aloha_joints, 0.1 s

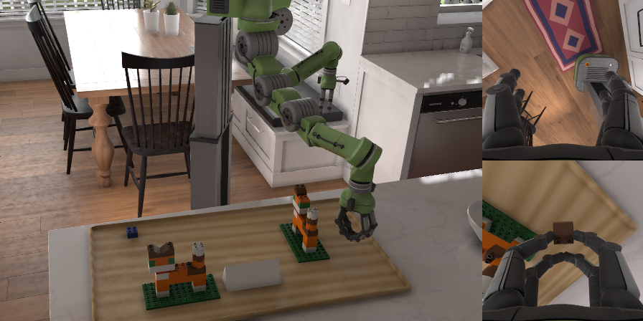R joints 51 44 26 28 140 119 115, 459 -662 98, 1 -1 -100, 90 -44 1, 24, tips 18 -18 146, 18 22 146, -18 6 141, -18 -3 140. L joints 40 -37 68 83 63 -151 113, 317 396 72, 0 0 -100, 0 -100 0, 126, tips 18 74 147, 18 -74 147, -18 -74 147, -18 74 147. Torso joints 821. Base. Camera 379 -1985 982, -16 87 -46, 98 20 3
[0.707, -0.650, 1.186, 1.456, 1.101, -2.643, 1.964, 1.00, 0.018, 0.074, 0.147, 0.018, -0.074, 0.147, -0.018, -0.074, 0.147, -0.018, 0.074, 0.147, 0.888, 0.765, 0.455, 0.482, 2.436, 2.083, 1.999, 0.19, 0.018, -0.018, 0.146, 0.018, 0.022, 0.146, -0.018, 0.006, 0.141, -0.018, -0.003, 0.140, 0.821, 0.000, 0.000, 0.000]

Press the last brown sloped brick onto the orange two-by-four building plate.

[0.705, -0.655, 1.188, 1.459, 1.101, -2.644, 1.966, 1.00, 0.018, 0.074, 0.147, 0.018, -0.074, 0.147, -0.018, -0.074, 0.147, -0.018, 0.074, 0.147, 0.921, 0.584, 0.752, 0.497, 2.308, 2.295, 1.655, 0.08, 0.018, 0.017, 0.126, 0.018, -0.029, 0.113, -0.018, -0.023, 0.120, -0.018, 0.024, 0.120, 0.821, 0.000, 0.000, 0.000]
